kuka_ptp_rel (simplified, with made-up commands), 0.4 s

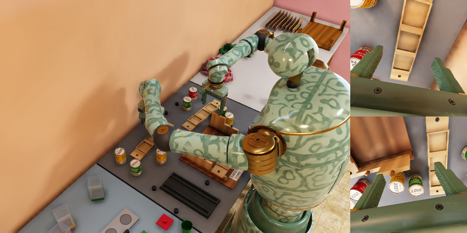R joints 100 35 -94 116 -127 103 -37, 447 -115 151, -1 0 -100, 100 -5 -1, 85. L joints 89 16 -79 63 109 -108 -8, 624 113 104, 0 0 -100, 100 2 0, 85. Torso joints 215. Base. Camera -32 890 1142, 41 -59 -70, -82 -58 2

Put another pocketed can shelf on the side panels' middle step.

R: PTP_REL {A1 -2.56, A2 2.93, A3 -1.98, A4 -11.82, A5 0.44, A6 -5.47, A7 -9.56}
L: PTP_REL {A1 -3.51, A2 -1.16, A3 -0.01, A4 -2.51, A5 -4.99, A6 4.58, A7 -3.82}
